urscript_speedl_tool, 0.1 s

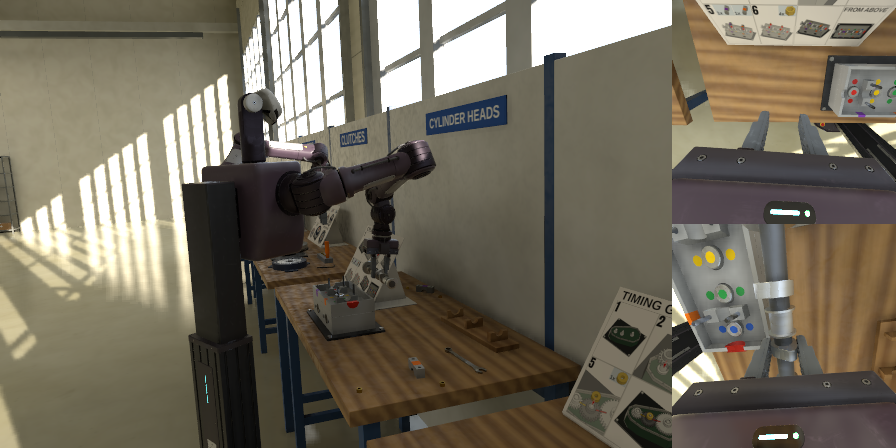R 123 399 1601, -11 99 -3, 97 12 22, 32. L -66 251 1963, 0 100 0, 19 0 -98, 38. Base. Camera 579, -1 13 99, 100 6 0

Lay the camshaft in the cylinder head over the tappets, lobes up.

speedl(in_tool([0.165, -0.158, -0.033, 0.00, -0.01, -0.07]), a=5) # right
rq_move(255) # right
speedl(in_tool([-0.001, -0.003, 0.001, 0.00, 0.00, 0.00]), a=5) # left
rq_move(168) # left
set_base([0.000, 0.000, 0.00])
